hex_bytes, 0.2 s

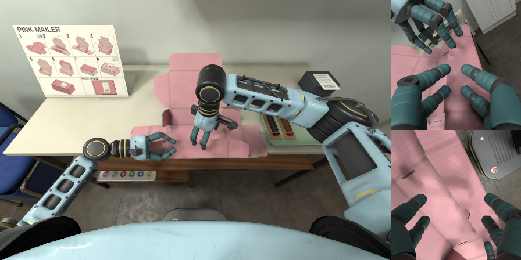R 36 439 273, 0 100 0, -50 0 -87, 79, tips 19 -48 131, 19 47 131, -19 48 131, -19 -48 131. L -86 460 241, 93 29 22, 1 60 -80, 14, tips 18 15 131, 19 -15 131, -19 -16 131, -19 15 131. Base. Head 0 56. Camera 1280, 0 83 56, 100 0 0

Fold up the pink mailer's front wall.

83D87E8528057FE5594B5800800800800800800800800800800800800800800800800800800E1E80080080080080080080080A7F4800800800800800800800800
